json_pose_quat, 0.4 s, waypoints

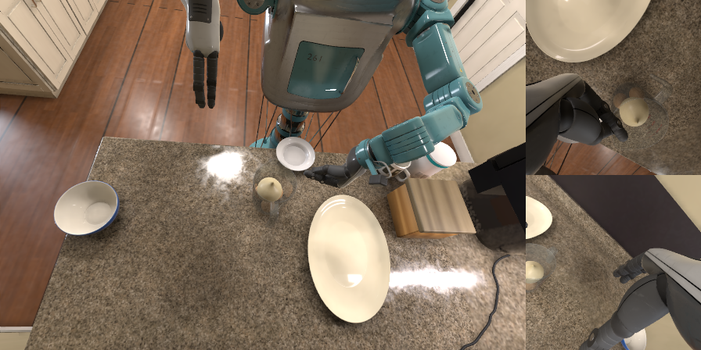R 395 -318 372, 0 0 -100, 100 0 0, 96, tips 15 -12 123, 21 106 124, 4 106 125. L 509 -87 210, -16 -89 -42, -7 -42 91, 0, tips 10 -58 116, 18 -30 116, 6 -49 63. Camera 763 -258 708, -44 11 -89, 0 99 13
{"right": {"position": [0.395, -0.318, 0.372], "rotation": [0.000, -0.707, -0.707, 0.000], "gripper": 0.096, "thumb": [0.015, -0.012, 0.123], "index": [0.021, 0.106, 0.124], "middle": [0.004, 0.106, 0.125]}, "left": {"position": [0.509, -0.087, 0.210], "rotation": [0.536, 0.840, -0.073, -0.048], "gripper": 0.000, "thumb": [0.010, -0.058, 0.116], "index": [0.018, -0.030, 0.116], "middle": [0.006, -0.049, 0.063]}}

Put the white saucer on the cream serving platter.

{"left": {"position": [0.509, -0.087, 0.211], "gripper": 0.047, "thumb": [0.010, -0.003, 0.125], "index": [0.024, -0.094, 0.127], "middle": [0.004, -0.077, 0.118]}}
